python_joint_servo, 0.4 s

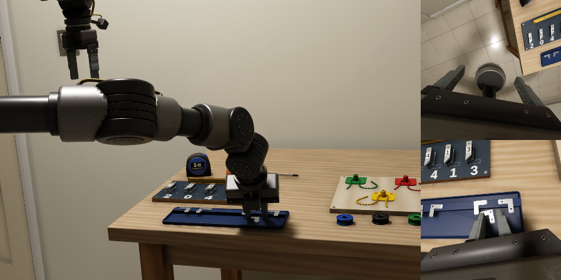R joints 88 38 -112 51 -35 26 -105, 745 -380 20, 43 40 -81, 68 -73 1, 24. L joints 130 -4 -137 55 -77 60 137, 618 134 323, 0 0 -100, 0 -100 0, 110. Torso joints 657. Camera -90 -1304 476, 60 77 -22, 78 -62 -7
right.servo_j([1.536, 0.669, -1.962, 0.893, -0.603, 0.461, -1.831])
right.gripper.move(0.024)
left.servo_j([2.276, -0.064, -2.399, 0.958, -1.348, 1.051, 2.399])
left.gripper.move(0.110)
torso.move(0.657)

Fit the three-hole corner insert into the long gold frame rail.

right.servo_j([1.537, 0.670, -1.963, 0.891, -0.604, 0.464, -1.833])
right.gripper.move(0.000)
left.servo_j([2.276, -0.066, -2.402, 0.955, -1.347, 1.055, 2.397])
